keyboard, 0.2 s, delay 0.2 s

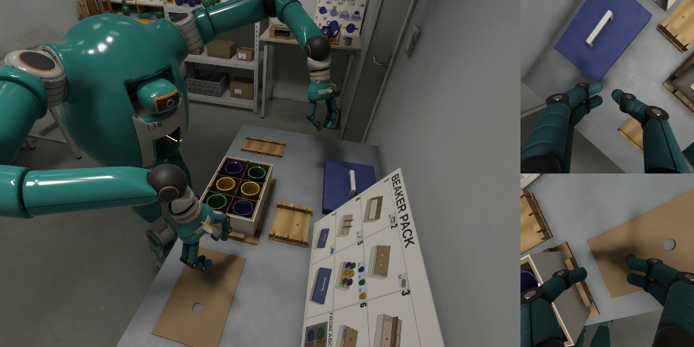R -88 567 348, 31 95 0, -55 18 -81, 52, tips 0 -35 133, 12 34 134, -12 34 134. L 227 461 763, 21 95 -23, -90 9 -42, 12, tips 0 15 146, 12 -14 146, -12 -14 147. Base. Camera 645, 2 67 74, 100 -3 0

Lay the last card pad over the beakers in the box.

R> a3 f11 s19 k4 q7
